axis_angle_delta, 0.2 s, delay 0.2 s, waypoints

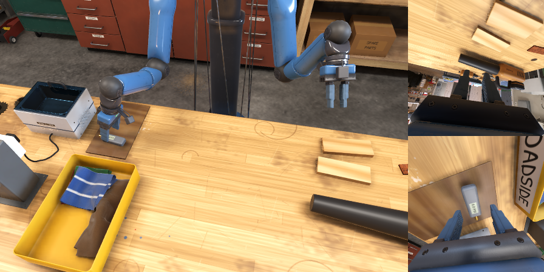R 541 -373 949, 10 -27 -96, 97 -18 15, 63. L 461 423 1114, 70 12 -71, -17 98 0, 30. Camera 1181 131 1799, -61 -13 -78, -16 99 -4

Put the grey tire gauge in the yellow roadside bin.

right position: 0.0 0.0 -1.5; rotation: 0.10 0.99 -0.02 3.3; gripper: 5.7
left rotation: 0.52 0.74 0.41 0.6
